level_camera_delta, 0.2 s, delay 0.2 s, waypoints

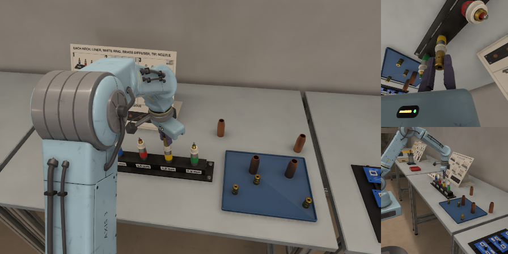R -96 570 541, -1 100 -1, -69 0 72, 17. Base. Camera 717, -2 70 71, 100 3 0

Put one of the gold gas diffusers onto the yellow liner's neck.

R511502503500608499483 B500500500
